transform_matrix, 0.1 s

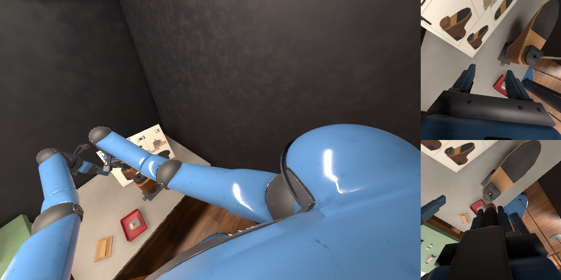R 618 130 365, 0 -1 -100, -21 -98 1, 31. L 709 274 301, 6 -34 -94, -79 -59 16, 66. Base. Camera 97 -40 986, 56 -33 -76, -51 -86 0
right matrix: 0.977 -0.213 0.004 0.618 -0.213 -0.977 -0.007 0.130 0.005 0.006 -1.000 0.365; gripper: 0.031
left matrix: 0.609 -0.791 0.057 0.709 -0.734 -0.590 -0.336 0.274 0.299 0.163 -0.940 0.301; gripper: 0.066
base: 0.000 0.000 0.000

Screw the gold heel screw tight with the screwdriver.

right matrix: 0.982 -0.187 0.004 0.617 -0.187 -0.982 -0.007 0.129 0.005 0.006 -1.000 0.380; gripper: 0.000
left matrix: 0.609 -0.791 0.057 0.708 -0.734 -0.590 -0.336 0.274 0.299 0.163 -0.940 0.301
